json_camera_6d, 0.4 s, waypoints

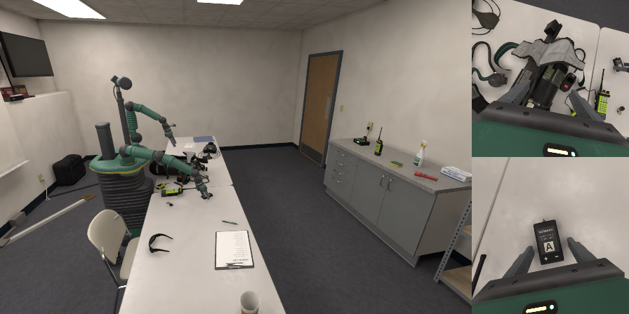R -267 343 1950, 26 79 55, 65 28 -71, 80. L -615 -130 2223, 33 85 40, 20 36 -91, 95. Base. Camera 1045, 0 -93 -36
{"right": {"position": [-0.267, 0.343, 1.950], "rotation": [0.714, -0.542, 0.444, 0.651, 0.278, -0.707], "gripper": 0.080}, "left": {"position": [-0.615, -0.130, 2.223], "rotation": [0.922, -0.384, 0.051, 0.199, 0.355, -0.913], "gripper": 0.095}, "base": [0.000, 0.000, 0.000]}

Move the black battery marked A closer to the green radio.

{"right": {"position": [-0.265, 0.346, 1.953], "rotation": [0.719, -0.540, 0.437, 0.643, 0.279, -0.714], "gripper": 0.040}, "left": {"position": [-0.615, -0.130, 2.223], "rotation": [0.921, -0.385, 0.051, 0.199, 0.355, -0.913], "gripper": 0.095}, "base": [0.000, 0.000, 0.000]}
